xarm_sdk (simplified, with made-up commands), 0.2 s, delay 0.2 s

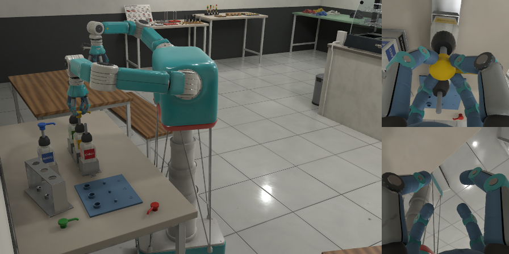R 397 -423 297, -1 0 -100, -93 -36 1, 49, tips 0 -31 123, 31 0 123, 0 31 123, -31 0 123. L 470 78 231, 1 0 -100, -38 -93 0, 23, tips 0 15 122, 20 0 122, 0 -22 122, -16 0 121. Base. Camera 302 1678 825, -18 -90 -39, -98 19 2
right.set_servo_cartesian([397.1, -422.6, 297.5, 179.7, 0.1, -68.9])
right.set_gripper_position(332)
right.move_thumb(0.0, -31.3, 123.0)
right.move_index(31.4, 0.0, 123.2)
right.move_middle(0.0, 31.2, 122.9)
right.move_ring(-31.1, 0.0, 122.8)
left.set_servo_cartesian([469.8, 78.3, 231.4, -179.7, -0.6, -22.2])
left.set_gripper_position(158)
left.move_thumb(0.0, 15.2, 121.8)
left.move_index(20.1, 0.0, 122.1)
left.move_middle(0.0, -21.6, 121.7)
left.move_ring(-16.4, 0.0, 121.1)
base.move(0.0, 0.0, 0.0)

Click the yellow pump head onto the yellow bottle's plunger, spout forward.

right.set_servo_cartesian([398.6, -422.6, 297.4, 179.7, 0.1, -68.9])
right.set_gripper_position(329)
right.move_thumb(0.0, -30.9, 122.9)
right.move_index(31.0, 0.0, 123.2)
right.move_middle(0.0, 30.5, 122.7)
right.move_ring(-30.6, 0.0, 122.7)
left.set_servo_cartesian([469.8, 79.5, 231.6, -179.8, 0.2, -22.3])
left.set_gripper_position(159)
left.move_thumb(0.0, 17.1, 122.0)
left.move_index(21.8, 0.0, 122.3)
left.move_middle(0.0, -23.1, 122.0)
left.move_ring(-18.1, 0.0, 121.4)
